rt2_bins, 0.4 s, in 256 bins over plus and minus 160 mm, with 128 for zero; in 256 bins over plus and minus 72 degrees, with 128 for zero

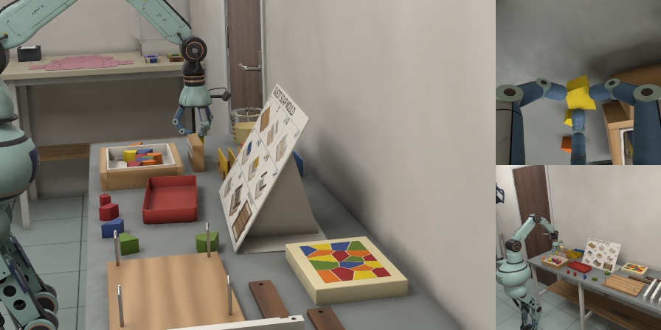R 550 -28 56, 0 0 -100, -73 -68 0, 31, tips 0 -24 132, 20 11 132, -19 11 132. Base. Camera 185 -2310 586, 21 94 -26, 97 -23 -3

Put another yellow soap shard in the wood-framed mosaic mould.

0 128 128 136 128 128 128 226 128 128 128 128 128 128 128 128 128 128 128 128
